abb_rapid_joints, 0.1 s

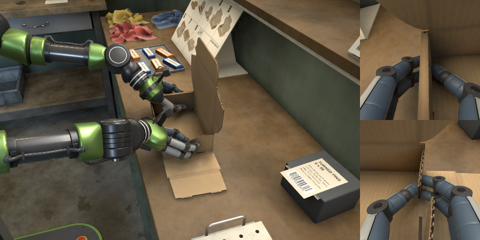R joints -13 -13 88 62 -30 35, 541 -99 29, 85 -5 -52, -1 -100 8, 0, tips 0 -8 145, 12 9 147, -12 5 146. L joints -10 -6 86 44 -41 43, 580 114 31, 82 7 -56, -10 -96 -27, 4, tips 0 23 144, 12 0 147, -12 4 144. Torso joints 756. Base. Camera 343 -656 554, 23 77 -60, 96 -29 0
T_ROB_R: MoveAbsJ [-13.1,-12.5,87.7,62.0,-29.6,35.2], vmax, fine, tool0;
T_ROB_R: g_MoveTo 0.0;
T_ROB_R: Set_thumb [0.0,-7.6,144.7];
T_ROB_R: Set_index [11.5,8.7,146.6];
T_ROB_R: Set_middle [-11.5,5.4,145.5];
T_ROB_L: MoveAbsJ [-9.7,-6.2,86.2,43.6,-41.5,43.2], vmax, fine, tool0;
T_ROB_L: g_MoveTo 4.2;
T_ROB_L: Set_thumb [0.0,23.0,143.9];
T_ROB_L: Set_index [11.5,-0.5,146.8];
T_ROB_L: Set_middle [-11.5,3.9,143.9];
Set_torso [756.5];
Set_base [0.0,0.0,0.0];

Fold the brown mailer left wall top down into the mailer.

T_ROB_R: MoveAbsJ [-10.1,-11.3,85.7,66.5,-35.2,26.7], vmax, fine, tool0;
T_ROB_R: g_MoveTo 0.1;
T_ROB_R: Set_thumb [0.0,10.8,134.9];
T_ROB_R: Set_index [11.5,-10.4,137.1];
T_ROB_R: Set_middle [-11.5,-6.0,140.1];
T_ROB_L: MoveAbsJ [-11.6,-7.4,86.7,40.9,-36.6,47.7], vmax, fine, tool0;
T_ROB_L: g_MoveTo 0.0;
T_ROB_L: Set_thumb [0.0,4.6,137.2];
T_ROB_L: Set_index [11.5,16.4,137.7];
T_ROB_L: Set_middle [-11.5,13.5,138.6];
Set_base [0.1,-0.1,0.0];
